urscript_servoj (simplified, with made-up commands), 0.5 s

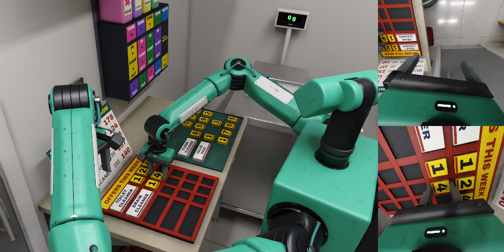R joints 105 14 -112 92 -75 72 -29, 579 8 932, 1 0 -100, 98 20 1, 43. L joints 128 59 -99 99 -67 109 -137, 520 360 1211, 0 0 -100, 0 100 0, 110. Torso joints 594. Camera 65 701 1730, 41 -72 -56, -85 -52 5
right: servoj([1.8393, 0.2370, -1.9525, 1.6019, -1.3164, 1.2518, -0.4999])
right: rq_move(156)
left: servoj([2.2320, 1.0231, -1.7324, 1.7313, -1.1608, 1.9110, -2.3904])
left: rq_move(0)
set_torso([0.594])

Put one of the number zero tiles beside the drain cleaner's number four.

right: servoj([1.8656, 0.2512, -1.9329, 1.6061, -1.2932, 1.2821, -0.5115])
right: rq_move(121)
left: servoj([2.2325, 1.0229, -1.7322, 1.7319, -1.1602, 1.9114, -2.3894])
